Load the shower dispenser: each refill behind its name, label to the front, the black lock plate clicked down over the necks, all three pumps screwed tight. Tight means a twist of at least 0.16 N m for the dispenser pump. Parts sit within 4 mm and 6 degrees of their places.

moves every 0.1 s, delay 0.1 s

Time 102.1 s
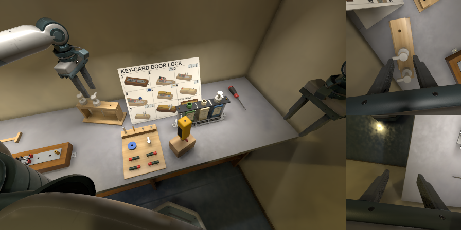C551 R616615330500600500474500597068e658551256 L401618380501600501507500400047e352552310

L501509499500456500500
L502520498499476500500
L502531498
L501536499
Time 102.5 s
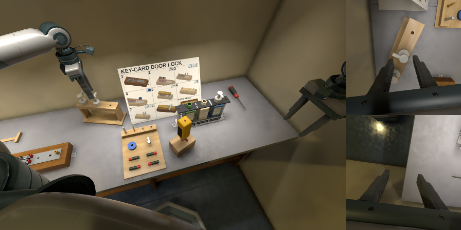C551 R616615330500600500474500597068e658551256 L402624380500600500544500410047e352553311

L501533499
L500536495
L499542495
L498547494494501500476
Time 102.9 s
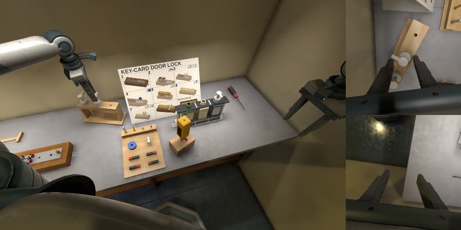C551 R616616331499600501474499597068e657552258 L401628382500600505545504411047e351554312

L498537500
hold
Le501494504
L500499497
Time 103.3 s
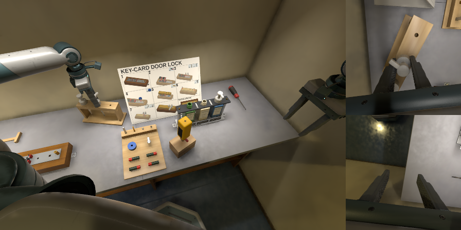C551 R616615330500600500474500597068e658551256 L402637380500600500545500410033e353555311

hold
L500499499
hold
hold
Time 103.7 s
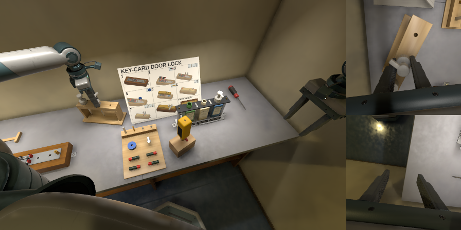C551 R616615330500600500474500597068e658551256 L402637380500600500544500410033e353554312

hold
L500482499
L500463499
L500444499
L500435498
